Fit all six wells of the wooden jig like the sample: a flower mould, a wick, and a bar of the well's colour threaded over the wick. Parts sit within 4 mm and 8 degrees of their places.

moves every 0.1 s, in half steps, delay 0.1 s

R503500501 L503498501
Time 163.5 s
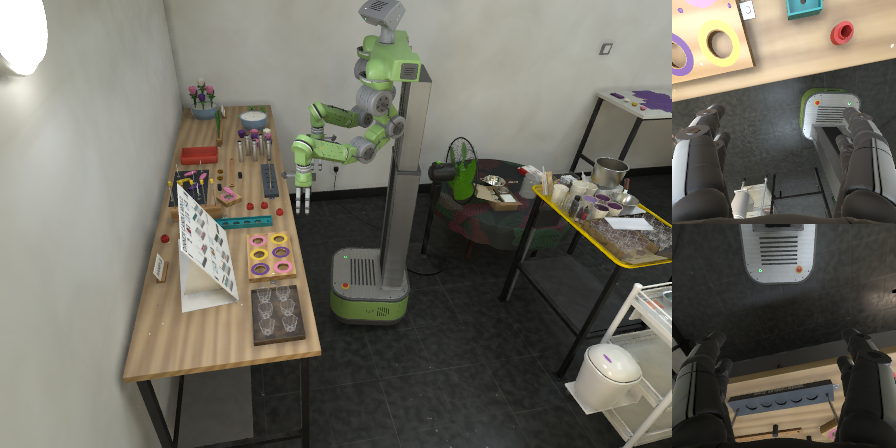C536 R485746722500600500497500400126t518426647i518574647m482574647r482426647e540707770 L473746629500600500504500600126t518574647i518426647m482426647r482574647e534705671

R503494501 L501492502
R501480502e500482500 L501480502e500482500
R501464502e500466500 L501464502e500466500
R503452501e500454500 L503452501e500456500
R503452501e500454500 L504452502e500454500
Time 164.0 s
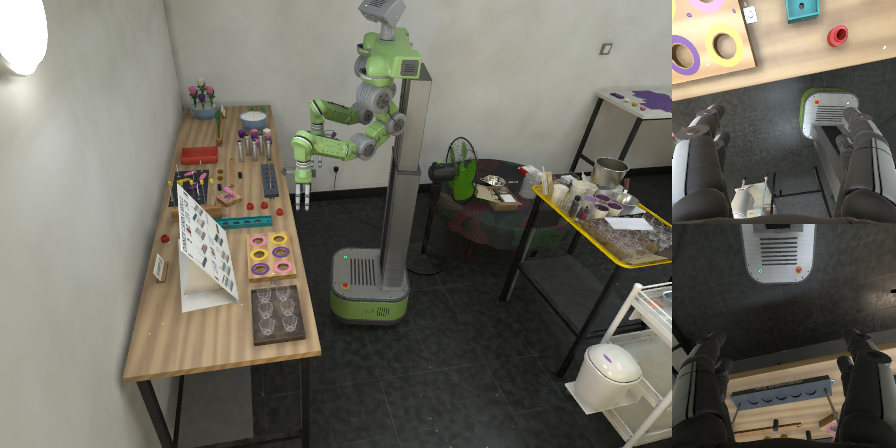C536 R485739722500600500496500400126t518426647i518574647m482574647r482426647e540701770 L473740629500600500504500600126t518574647i518426647m482426647r482574647e534699671

R503458501e500458500 L503458501e501458502
R504474502e501472502 L503474501e503470501
Le501486502
R501498502
hold
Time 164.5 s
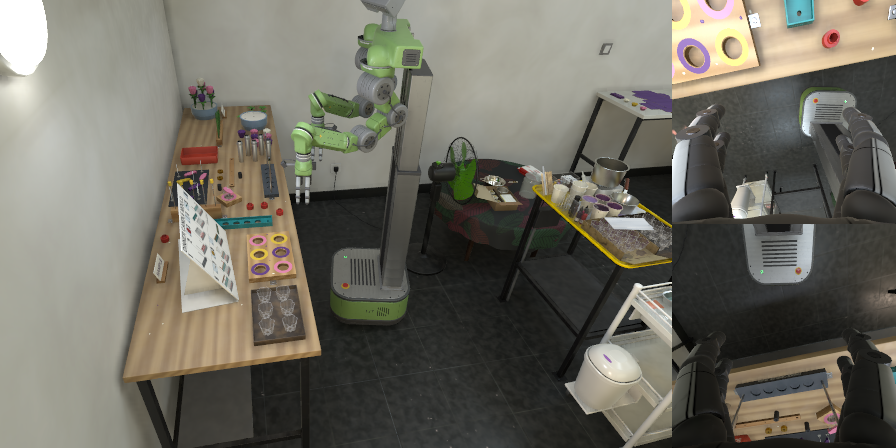C536 R485734722500600500497500400126t518426647i518574647m482574647r482426647e541695770 L473734629500600500504500600126t518574647i518426647m482426647r482574647e535692671

hold
hold
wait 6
B500501501
B501505505
B503510510
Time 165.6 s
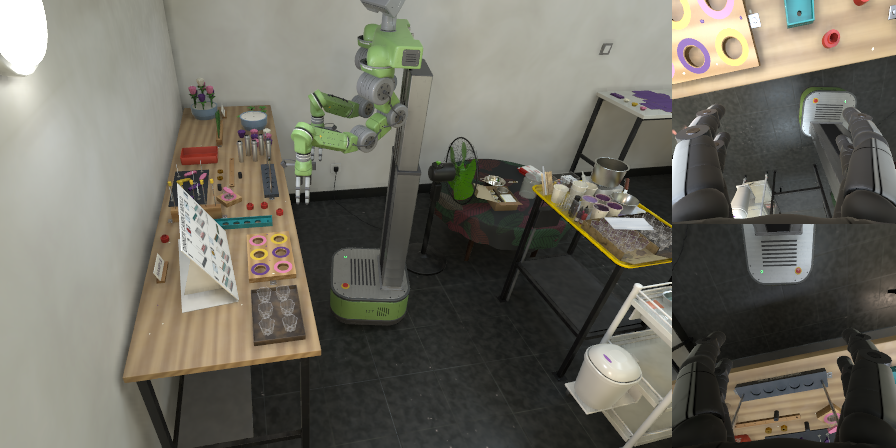C536 R485734721500600500497500400126t518426647i518574647m482574647r482426647e540695769 L473734629500600500503500600126t518574647i518426647m482426647r482574647e535692670

B505515516
B506520522
B507525527
B509530531
B510535536
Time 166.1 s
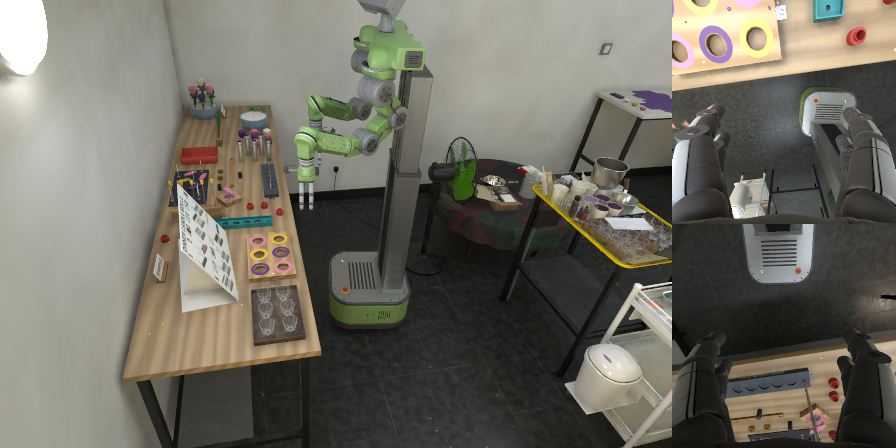C536 R482734705500600500504500400126t518426647i518574647m482574647r482426647e533695755 L478734612500600500496500600126t518574647i518426647m482426647r482574647e536692656

B511539541
B511543546
B512547550
B513551553
B514554556
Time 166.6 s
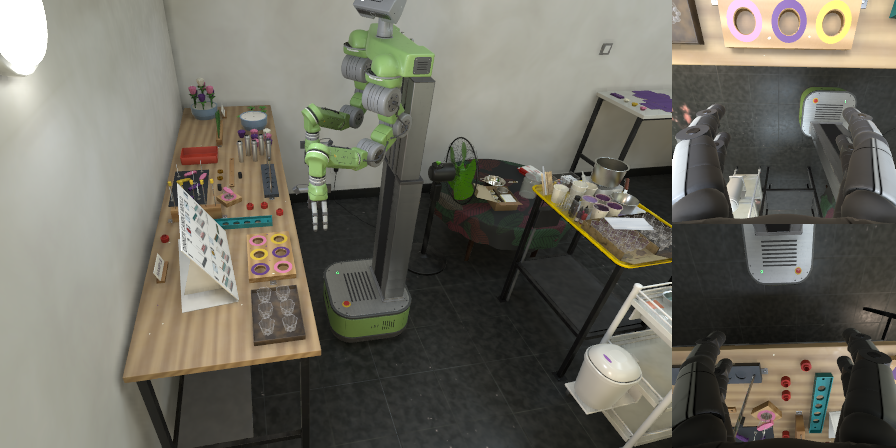C536 R481734669500600500521500402126t518426647i518574647m482574647r482426647e522694725 L492734577500600500479500598126t518574647i518426647m482426647r482574647e542692628

B514556559
B515559562
B515561564
B515563566
B516564568
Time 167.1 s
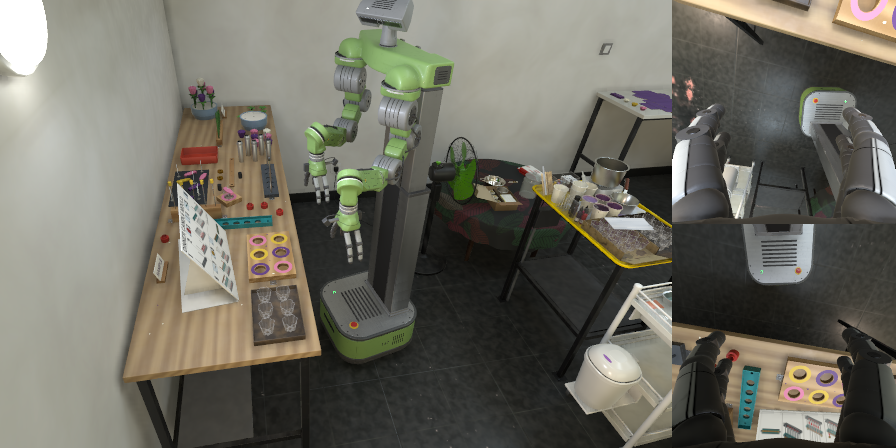C536 R489734619500600500543500410126t518426647i518574647m482574647r482426647e516694683 L520734532500600500457500590126t518574647i518426647m482426647r482574647e559692593

B516565568
B516565568
B516565568
B516565568
B516564568
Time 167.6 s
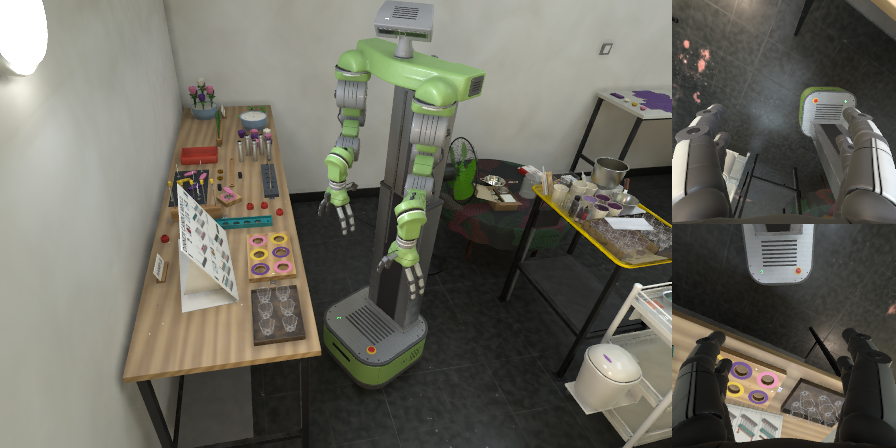C536 R511734568500600500564500424126t518426647i518574647m482574647r482426647e521694636 L564734491500600500436500576126t518574647i518426647m482426647r482574647e585692560

B515563566
B515561564
B515558561
B514555559
B513553556
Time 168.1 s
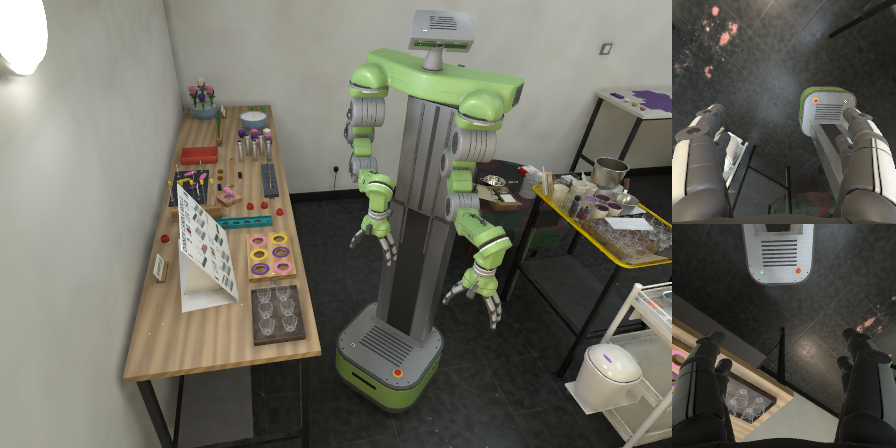C536 R543734526500600500581500441126t518426647i518574647m482574647r482426647e535694596 L613734465500600500419499559126t518574647i518426647m482426647r482574647e616692537

B513550552
B513546548
B512543545
B510538540
B509534536
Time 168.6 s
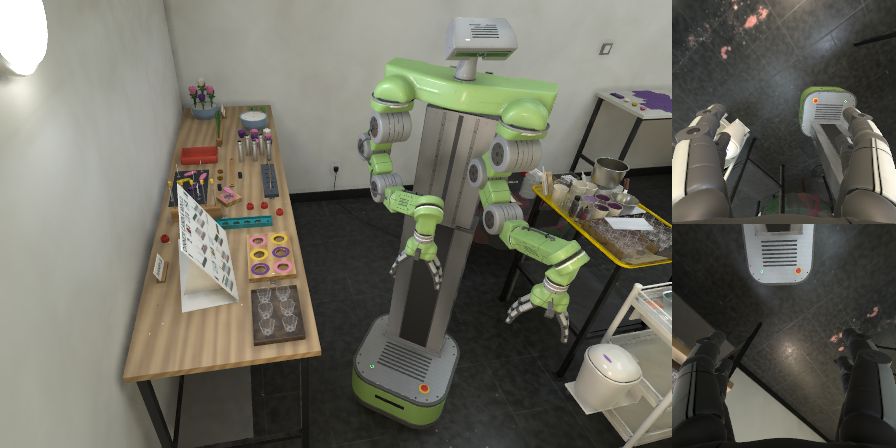C536 R574734500500600500590500457126t518426647i518574647m482574647r482426647e553694568 L654734453500600500410500543126t518574647i518426647m482426647r482574647e642692525

B508529531
B507524525
B506519520
B504514515
B502509510
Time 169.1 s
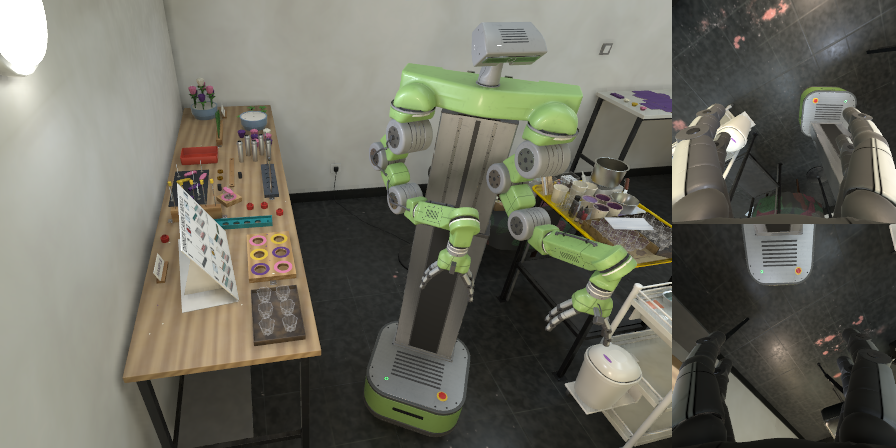C536 R592734489500600500594500467126t518426647i518574647m482574647r482426647e563694556 L677734450500600500406500534126t518574647i518426647m482426647r482574647e656692521

hold
hold
hold
hold
hold
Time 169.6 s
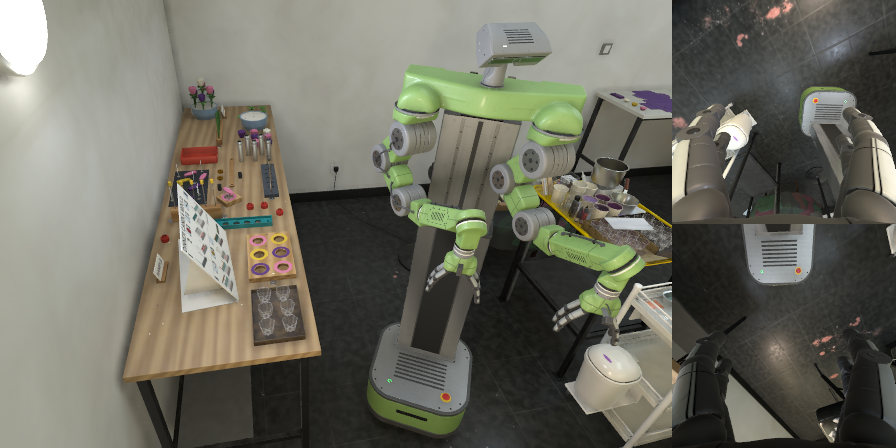C536 R594734488500600500595500468126t518426647i518574647m482574647r482426647e564694555 L679734450500600500405500532126t518574647i518426647m482426647r482574647e657692520

hold
hold
hold
hold
hold
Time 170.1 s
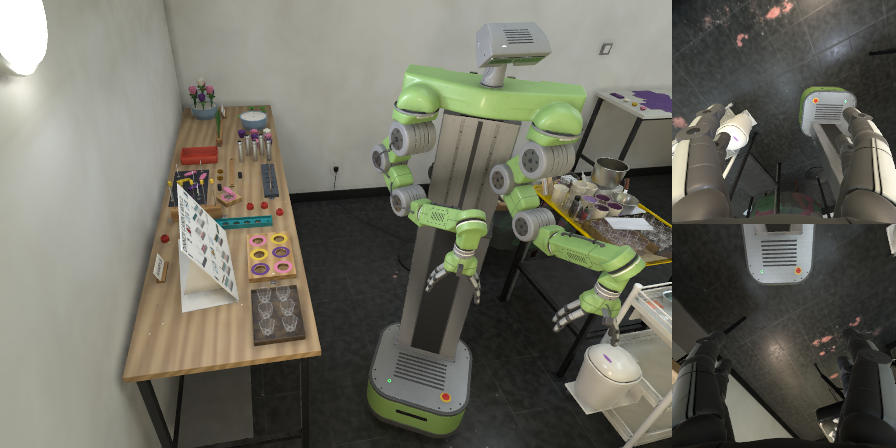C536 R595734488500600500595500468126t518426647i518574647m482574647r482426647e564694555 L679734450500600500405500532126t518574647i518426647m482426647r482574647e658692520

R486500496500502500500t500505500i500495500m500495500r500505500
R475502489500506500500t500510500i500490500m500490500r500510500
R463504480500510500500t500512500i500489500m500489500r500511500
R450504473500512500500t500510500i500489500m500489500r500511500
R435504466498514501500t500507500i500489500m500489500r500511500
